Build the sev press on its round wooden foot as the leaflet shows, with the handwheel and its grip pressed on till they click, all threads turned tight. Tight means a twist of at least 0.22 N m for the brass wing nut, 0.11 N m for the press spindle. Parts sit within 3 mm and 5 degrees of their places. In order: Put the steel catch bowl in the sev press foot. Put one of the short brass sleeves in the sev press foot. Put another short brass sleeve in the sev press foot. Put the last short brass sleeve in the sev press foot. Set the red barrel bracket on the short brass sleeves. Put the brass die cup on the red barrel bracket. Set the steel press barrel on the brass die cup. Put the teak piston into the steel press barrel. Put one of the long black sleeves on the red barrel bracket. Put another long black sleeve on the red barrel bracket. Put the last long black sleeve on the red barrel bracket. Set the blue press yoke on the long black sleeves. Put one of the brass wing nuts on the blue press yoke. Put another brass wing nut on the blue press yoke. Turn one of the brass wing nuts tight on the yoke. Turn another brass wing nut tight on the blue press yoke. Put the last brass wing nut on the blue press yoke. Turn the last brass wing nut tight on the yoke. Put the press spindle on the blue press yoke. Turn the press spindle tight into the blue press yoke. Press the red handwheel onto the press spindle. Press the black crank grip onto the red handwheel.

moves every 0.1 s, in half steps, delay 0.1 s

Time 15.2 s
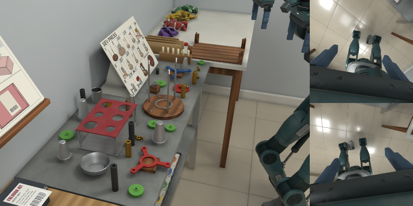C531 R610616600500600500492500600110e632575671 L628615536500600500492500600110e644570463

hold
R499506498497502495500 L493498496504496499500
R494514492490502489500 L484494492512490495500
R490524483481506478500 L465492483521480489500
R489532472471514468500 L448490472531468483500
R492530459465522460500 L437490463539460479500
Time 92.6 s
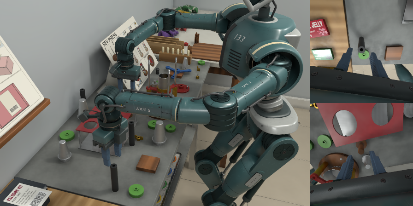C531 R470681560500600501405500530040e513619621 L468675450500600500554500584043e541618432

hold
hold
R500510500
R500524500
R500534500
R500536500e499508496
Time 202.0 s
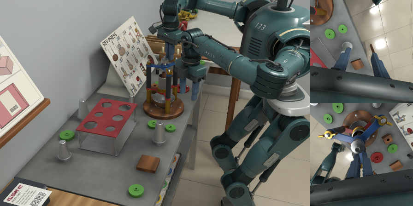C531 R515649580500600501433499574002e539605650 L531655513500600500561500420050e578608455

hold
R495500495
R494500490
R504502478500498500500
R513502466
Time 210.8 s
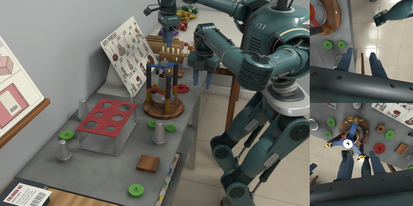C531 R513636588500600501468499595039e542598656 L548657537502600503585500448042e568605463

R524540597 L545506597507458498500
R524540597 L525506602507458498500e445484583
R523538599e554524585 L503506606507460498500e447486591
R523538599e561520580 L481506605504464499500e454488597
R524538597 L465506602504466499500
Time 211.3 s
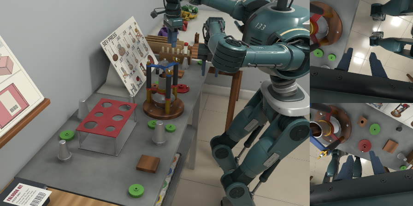C531 R520647616500600500468500595039e554607682 L557659564501600509599500484042e553601484

R522538597 L457506600506466500500
R521538599 L455506600506466500500
R523538599 L453504599506468502500
R524538597 L454506597504468501500e490498593
R524540597 L454508597504468501500
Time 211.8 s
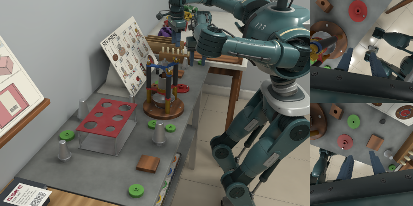C531 R526658643501600500468500595039e574613701 L547660593498599513599500516042e545601511

R524538597 L454514597505468503500
R522536591 L459538584505472503500
R518532581 L466564566503478503500
R511522559 L477588539502486501500
R507512535 L488602515502494501500e500550525
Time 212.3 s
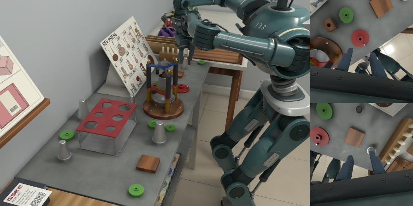C531 R533668669501600500468501595039e596617709 L536669617493599515591500542042e545606534

R504506516 L493600502
L496588499
L499564498
L499538498
L501518498
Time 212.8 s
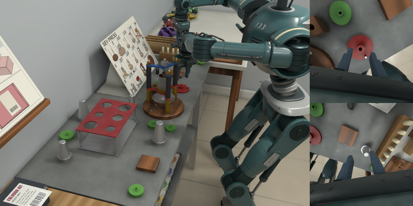C531 R534670674501600500468501595039e600617710 L535693619493599515590499544042e545619538

hold
L500500500
hold
L500502500
L500510500
L498522501500498500500
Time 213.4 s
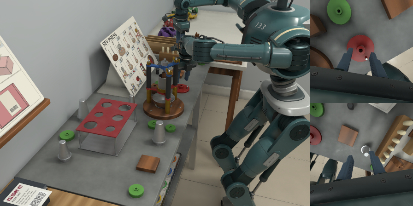C531 R534670674501600500468500595039e600617710 L535696619493599516590500544042e545621539

L498532501
L500536500
L500528500e502510507
L500520500
hold
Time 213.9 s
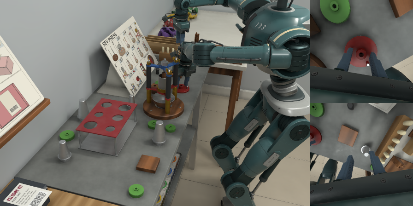C531 R534670674501600500468500595039e600617710 L535704620493599516589499545042e546625540

hold
L500500500500500500474
hold
hold
hold
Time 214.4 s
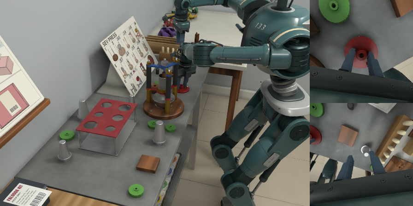C531 R534670674501600500468500595039e600617710 L535704620493599516589499545026e546626540

hold
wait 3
R489508495500504500500 L500488500
R476518489500508500500 L500476500
R457534482500514500500 L498464499
R440548476500522500500 L498456499
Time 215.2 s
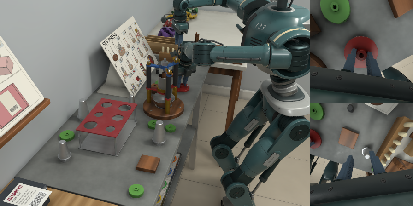C531 R531672673501600500471500596039e597617710 L535702619493599515589500545025e546624540

R427560470500526500500e422506475 L500448500
R421562469500528500500 L500440500
R423558471501528502500 L500422500e498452491
R432554474499524502500 L500406500
R451540481499518502500 L500398500
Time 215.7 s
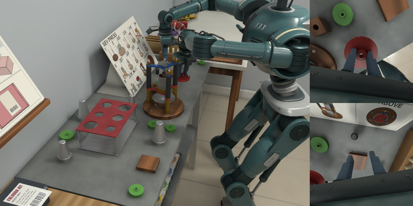C531 R512687665501600501494499600039e576620702 L534686619493599516589500545025e545615538

R470524488500512500500 L500396500
R487510494 L500394500500498500500e507444496
L497396495500494500500e510442494
R500498500 L489400480500480500500
L479408463500464500500
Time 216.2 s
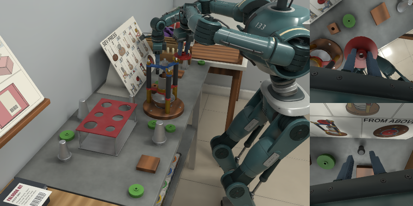C531 R504694662501600501504499600039e569623697 L534657619492599515589500547025e546600536

L472428449500450500500
L468448440500440500500
L465462437500436500500e509464459
L465468435500434500500
R500500500 L467470436500434500500
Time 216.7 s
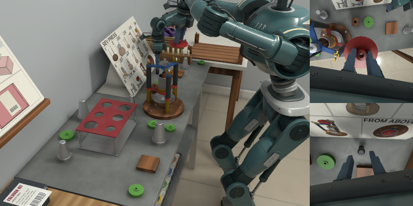C531 R504693662501600501504499600039e569623697 L526639605486598510556500583025e548589526

L467472436500434500500
L465472435500434500500
L465470435500436500500e512476472
L468474434500436500500e513474474
L469482436500436500500
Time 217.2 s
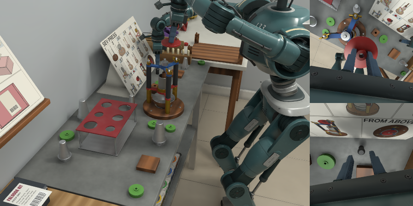C531 R504693662501600501504499600039e569623697 L517631587482598499497500600025e551583516

L475508448500448500500
L483534464500462500500
L491540481500480500500
L498530493500494500500
L500516500
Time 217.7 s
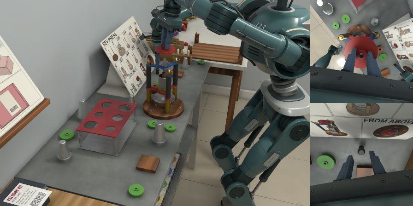C531 R504693662501600501504499600039e569623697 L511635575484598492456500590025e551583510

hold
hold
hold
R500512500 L500506500
R500526500 L500514500
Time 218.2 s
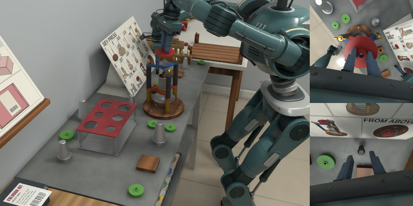C531 R504694662501600501504499600039e569623697 L511637575484598492455500589025e551584510

R500538500 L500520500
R500542500 L502522501
R499532502 L502520501
R500522500 L500516500
R500510500 L500516500
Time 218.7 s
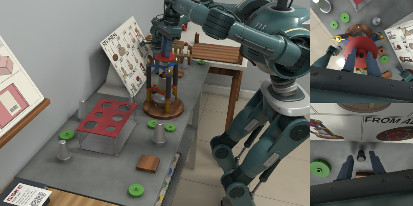C531 R504703662501600501504499600039e568626696 L511642575484598492456500590025e550586510

R500502500499500502473 L501516498
L501516498
L500518500e499500502
L500520500
L500524500
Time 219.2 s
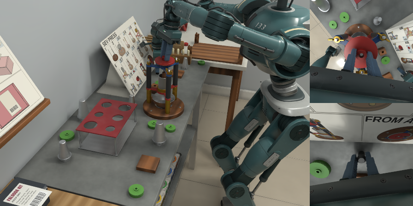C531 R504703662500600501504499600020e568627696 L511646574484598492455500590025e549588510

L500530500
L500534500
R498502499501500498490 L500536500
L500532500499500496500
L500524500
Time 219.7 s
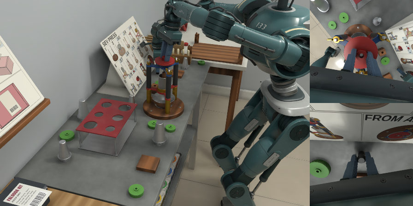C531 R505703662500600501504499600020e568627696 L511647575483598492455499589025e549588510

L500516500
L500508500
L500502500
L500500500
hold
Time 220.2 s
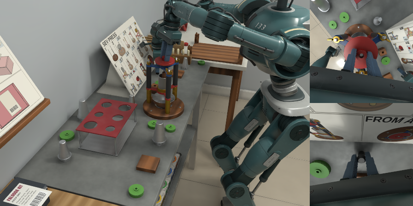C531 R504704662501600501504499600020e568627696 L511647575484598492455500589025e549588510

hold
L500500500501500498509
L500498500
L500496500
L500492500
L500488500
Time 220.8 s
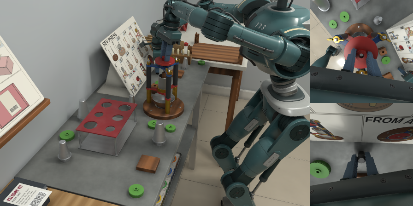C531 R504704662501600501504499600020e568627696 L511647575485599492455500590026e549588510

L500484500499500502509
hold
hold
hold
R500488500 L500498500500500500510
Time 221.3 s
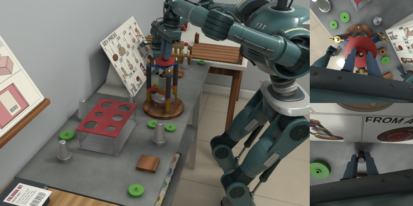C531 R504704662501600501504499600020e568627696 L511645575485598492455500589026e549587510

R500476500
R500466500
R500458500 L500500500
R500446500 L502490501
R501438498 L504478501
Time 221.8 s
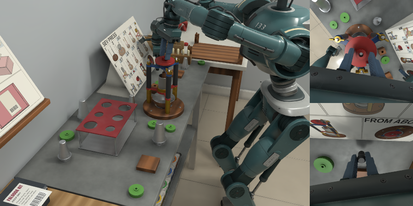C531 R504696662501600501504499600020e569625697 L511645575485598492455500589036e549587510

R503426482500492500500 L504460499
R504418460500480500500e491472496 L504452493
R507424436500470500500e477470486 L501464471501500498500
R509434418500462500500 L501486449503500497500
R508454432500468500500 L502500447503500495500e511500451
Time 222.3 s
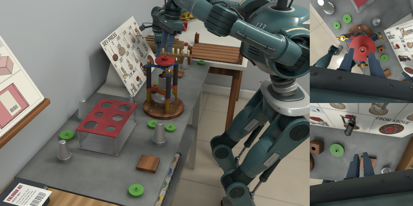C531 R505676654500600500490500600010e567618696 L512635572485599492455500590036e551583508

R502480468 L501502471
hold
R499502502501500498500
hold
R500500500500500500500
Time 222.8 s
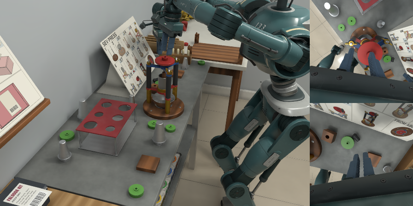C531 R506670645501600501476499597010e564616693 L512635565487599494456500590036e553583501

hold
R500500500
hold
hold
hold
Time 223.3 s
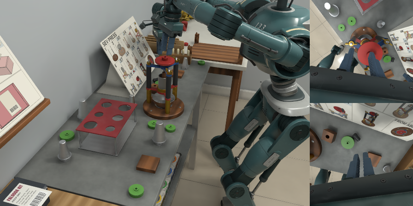C531 R506670645501600501476499597010e564616693 L512635565487599493455500590036e553583501

hold
hold
R498508499500510500538 L501500490
R497520497500524500500 L500502475501500498500
R496534493500540500500 L500504454501500496500
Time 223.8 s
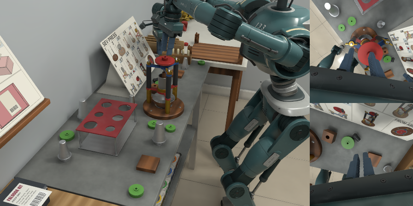C531 R506671645501600501479499598012e564616693 L512635564487599493456500590036e553583501

R494544490500552500500 L500506436503500495500
R492548490500558500500 L503508418503500495500
R490548489500560500500 L504510408502500494500e529512429
R492548492500560500500 L504510406502500492500e532512432
R492548492500558500500 L502508407502500492500
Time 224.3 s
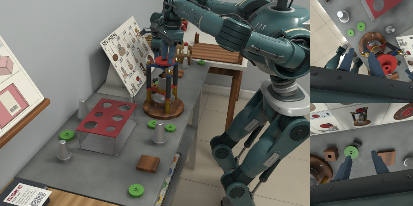C531 R504683642501600501527499596048e561621691 L512637546492600496455500590036e558587485

R492548490500558500500 L502508405502500492500
R492546492499556502500e490514489 L502510405502500492500
R495534495499544502500 L504508416503500495500
R497522495500530500500 L502506428502500494500
R499512498500516500500 L501504449501500496500
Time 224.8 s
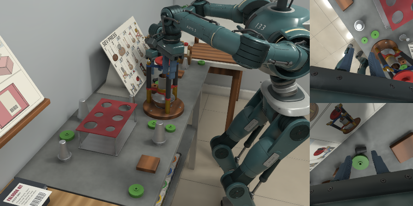C531 R502695640500600501571499570048e559625688 L513639520498600499456500590036e567593468

L499504471
L501500488e507492496
Le502492501
hold
hold
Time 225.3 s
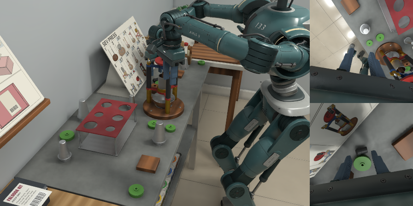C531 R502696640500600501576499565048e558626687 L513640513500600499456500590036e570594465

R500514500
R500528500 L500500500
R500538500500502500500
R500540500
R499532502
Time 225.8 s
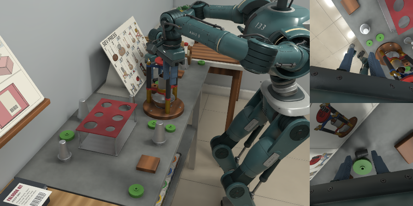C531 R502702640500600501576499565048e558628687 L513640513500600499456501590036e570594465

R499522502
R500510500
hold
hold
R500500500500500500480
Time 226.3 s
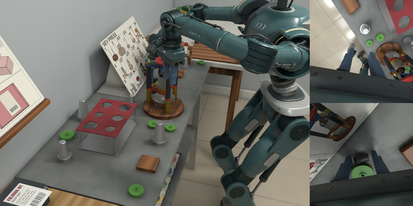C531 R502707640500600501576499565048e558631686 L513640513500600499456501590036e570594465

hold
hold
hold
hold
hold
R500488500500500500491
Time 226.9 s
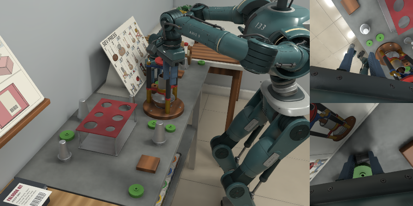C531 R502707640500600501576499565034e558631686 L513640513500600499456501590036e570594465

R500474500
R507462498500502500500
R520458493500506500500
R549472486500514500500
R574490478500520500500e524490525
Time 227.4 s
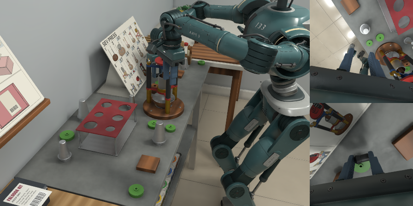C531 R505699639500600501579499562034e559628688 L513640513500600499456501590036e570594465

R590500474501524498500e526492526
R594502473501526498500
R578512479498522499500
R554522485498516499500
R529532491
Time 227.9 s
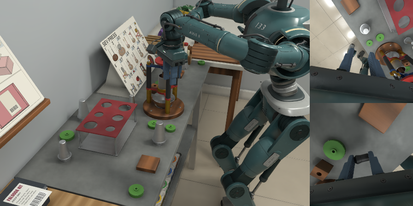C531 R527700633500600501590500544034e566627694 L514640513500600499456500590036e570594465

R509536498
R500528500
R500516500500500500500
R500508500
hold
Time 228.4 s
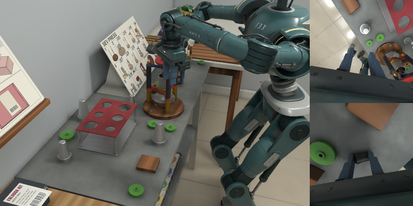C531 R530707632501600501591499542034e567630694 L513640513500600499456501590036e570594465

hold
R500500500500500500512
hold
hold
hold
R500498500
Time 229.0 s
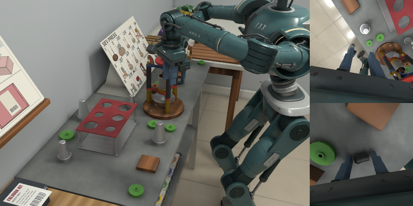C531 R530707632501600501591499542046e567631694 L513640513500600499456501590036e570594465

R500488500
R498474499500500500494
R500460500
R500452500500498500500
R498454499497486497500
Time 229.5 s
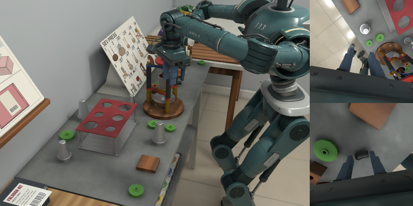C531 R530702632501600501591499542040e567629695 L513640513500600499456501590036e570594465

R499462496491472494500e504478507
R499480496487458493500
R499496496486448490500
R499502496487444486500
R499502496489444487500
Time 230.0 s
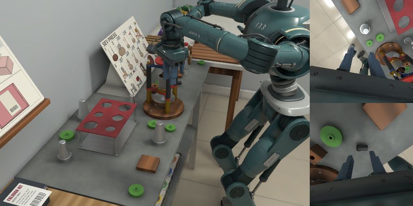C531 R529694631507599493574499567040e568625696 L513640513500600499456501590036e570594465

R501502496490444485500
R501502498492444483500
R501504498492444483500
R500504500494444482500
R499502502497444481500e467500468
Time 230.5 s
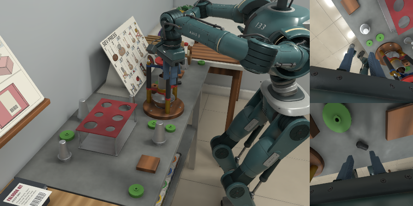C531 R529694630527596493529499596040e562627691 L513640513500600499456501590036e570594465

R499502502499444481500
R499500502502444484500
R499502504503446482500
R498502506504452485500
R499502504506458487500
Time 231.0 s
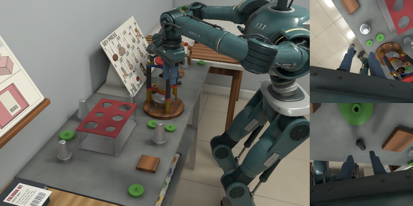C531 R529695631544589511476499597040e553628681 L513640513500600499456501590036e570594465

R498500501504476493500
hold
hold
hold
R500508500
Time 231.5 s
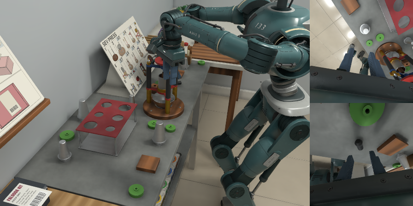C531 R529695631546586522458499591040e550629676 L513640513500600499456501590036e570594465

R500518500
R501530498
R501536498
R500534500
R500528500
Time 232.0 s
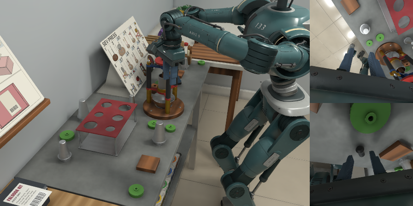C531 R529701631546586522458499591040e550632675 L513640513500600499456501590036e570594465

R500520500e501504498
R500514500e499498498
hold
R500502500
R500500500500500500472
